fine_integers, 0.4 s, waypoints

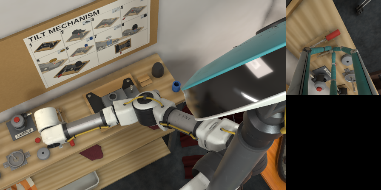R 613 167 30, 13 -3 -99, -30 95 -6, 10, tips 0 -15 199, 4 2 198, -13 8 199. Base. Camera -82 255 1610, 36 -28 -89, -62 -79 0
61342,16664,2999,-4662,29847,-674,977,0,-1456,19897,350,207,19848,-1278,827,19875,0,0,0

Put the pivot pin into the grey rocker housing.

60072,14375,5810,-4591,29941,-655,0,0,-728,19682,-273,-121,19592,-454,222,19584,0,-11,0
